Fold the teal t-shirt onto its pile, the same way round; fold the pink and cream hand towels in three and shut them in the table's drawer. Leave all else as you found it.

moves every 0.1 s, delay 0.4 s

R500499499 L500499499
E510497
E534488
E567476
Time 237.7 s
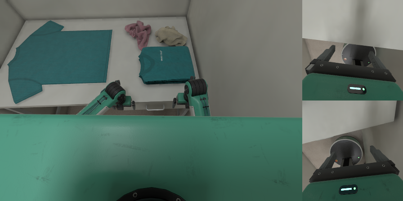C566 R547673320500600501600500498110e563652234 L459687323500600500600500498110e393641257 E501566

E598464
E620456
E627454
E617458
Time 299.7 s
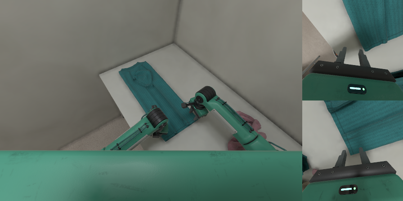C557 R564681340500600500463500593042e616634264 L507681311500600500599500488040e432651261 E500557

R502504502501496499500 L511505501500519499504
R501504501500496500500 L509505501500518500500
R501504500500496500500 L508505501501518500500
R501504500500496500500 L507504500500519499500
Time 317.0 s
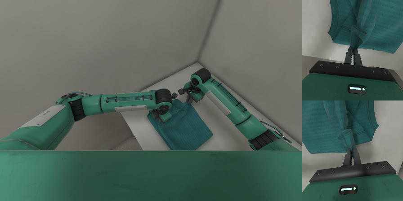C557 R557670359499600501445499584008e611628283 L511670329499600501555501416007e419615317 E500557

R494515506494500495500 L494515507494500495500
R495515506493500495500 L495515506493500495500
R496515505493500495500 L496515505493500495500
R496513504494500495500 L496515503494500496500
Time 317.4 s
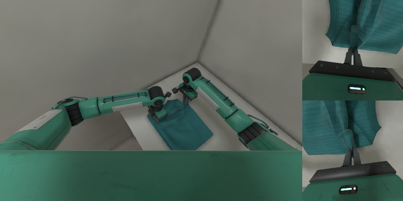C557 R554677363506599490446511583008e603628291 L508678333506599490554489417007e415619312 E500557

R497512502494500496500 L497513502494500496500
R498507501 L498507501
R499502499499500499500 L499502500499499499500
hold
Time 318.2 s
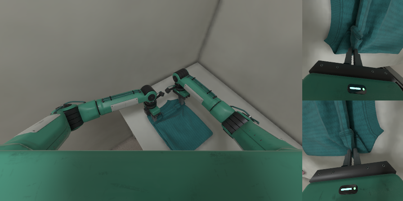C557 R551689367517595474448531580007e589627300 L505689336517595474552469421007e414622308 E500557

hold
hold
hold
hold
hold
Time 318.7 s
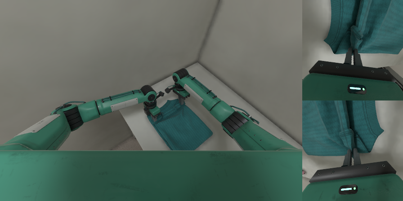C557 R551688367517595474448531580007e589627301 L505689336517595474553469421007e414622309 E500557

R499501500502500502500 L499500500502500501500
R499503501505500503500 L499502501505500503500
R499503501506500504500 L499502502506501504500
R498502501506500504509 L498502502506500504509
R498501502506500504500 L497502502506500504500
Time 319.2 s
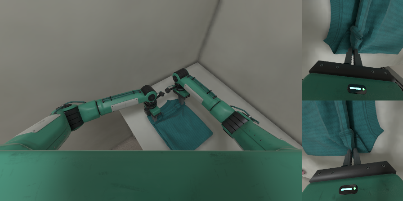C557 R551688367517595474448531580007e589627301 L505688336517595474553469421007e414622309 E500557

R497501503506500504516 L497501502506500504523
R496501503506500504500 L497500503506500504500
R497500504506500503500 L496500504506500503500
R496499506505500502500 L495500506504500503500
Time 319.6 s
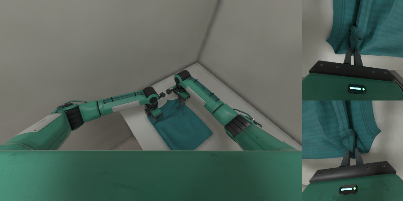C557 R550690368511598483446520582016e592628298 L505690338511598483554480418016e414622309 E500557

R494499508503500502500 L493499508503500502500
R491499511503500502500 L492499511503500502500
R490499513503500502500 L490500513503500502500
R490499513503500502500 L490499513503500502500
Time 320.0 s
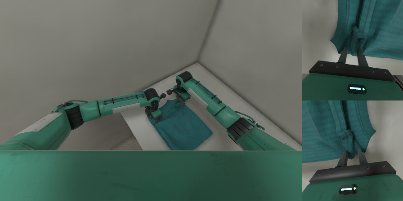C557 R549690370506599492446510583032e594629295 L503690340506599492555490417032e415621310 E500557

R491499512503500502500 L491499512503500502500
R493499509503500502500 L493499509503500502500
R495498506503500502508 L495499506503500502508
R498496502 L498497502
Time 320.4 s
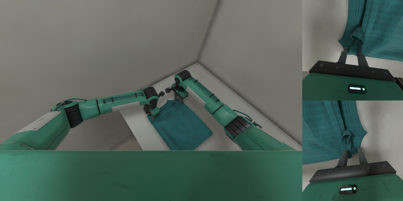C557 R546690375503600496445505584032e592629296 L500690345503600496555495417032e414620311 E500557

R500495498499500499516 L500495499499500499513
R502492496 L502492496498500498500
R502489495498500499524 L503489494498500499508
R504487492498500499500 L504487492498500499500
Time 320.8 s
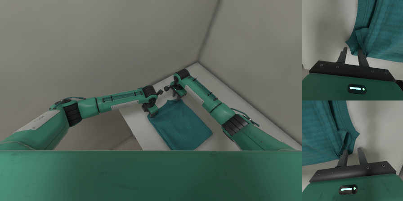C557 R543690379500600500445500584032e590629298 L497690349500600500555500417040e414618312 E500557

R505487491498500499500 L505487491e500496504
R504492493499500499500 L504492494499500499500
L501497498
R500499499
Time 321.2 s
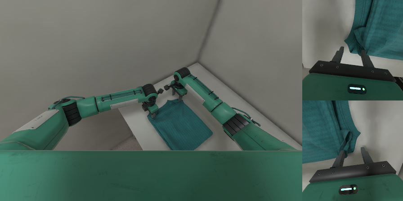C557 R544687378502600497445503584056e590628299 L498687347502600497555497417056e413618312 E500557

hold
hold
hold
R500499498
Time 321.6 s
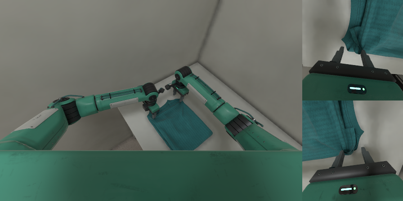C557 R545684376503600496445505584056e592628298 L500684346503600496555495417056e412617313 E500557

hold
R500499498
hold
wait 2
R502505494499500499500 L502505497499500499500
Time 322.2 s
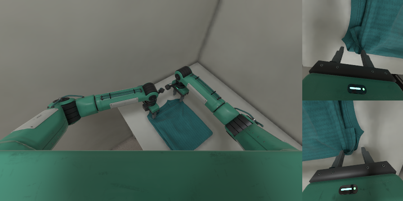C557 R545684376503600496445505584056e593628298 L500684346503600496555495417056e412617313 E500557

R504511489498500498500 L505511495498500498500
R504513489497500498500 L506513495497500498500
R502511492497500498500 L504511496498500498500
R501510495 L501510498499500499500
R500509497 L500509499
R499508499 L500508499
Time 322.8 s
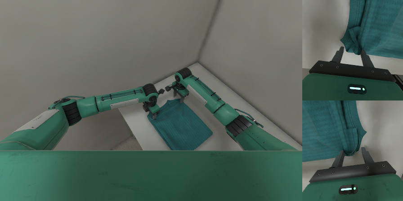C557 R546686373504600495445507583056e593628297 L501687345504600494555493417056e413618312 E500557

R499507499 L499508499
R499506499 L499507499
R500505499 L500505499
L500504499
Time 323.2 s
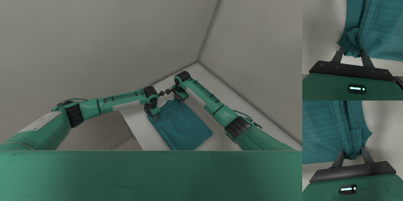C557 R547691371506599492445510583056e592629296 L502691344506599491555490417056e415620311 E500557

R500502499
hold
hold
hold
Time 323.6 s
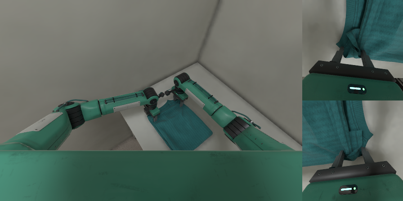C557 R547694372506599492445510583056e591630296 L502694344506599491555490417056e416621311 E500557

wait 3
R500502499498500499495 L499502499499500500495
R500501499497500499490 L499502499498500499490
R500501499497500498500 L499502500498500498500
R500501499497500498494 L499502500498500498493
R500501499498500498500
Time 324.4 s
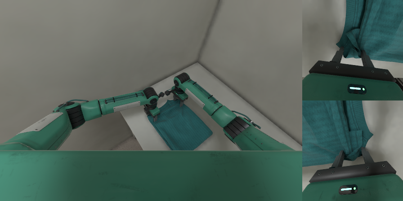C557 R547694372506599492445510583056e591630297 L502694344506599491555489417056e416621311 E500557

R500501499498500498493 L499502500499500500494
L499502500499500500500
R500501499498500499494 L498502500499500499493
R500501499498500499500 L498502500499500499500
